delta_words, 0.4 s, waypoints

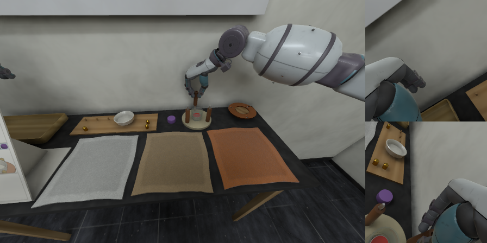R 64 293 526, 5 99 15, -93 -1 38, 9, tips 22 42 153, 30 70 154, 6 73 155. L -597 157 347, 0 100 0, 9 0 -100, 119, tips 21 13 152, 30 -130 154, 6 -130 154. Base. Head -5 42. Camera 416, 0 67 74, 100 0 0

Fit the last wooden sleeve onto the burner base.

R down 10 close 9t500510497i500495498m500495498
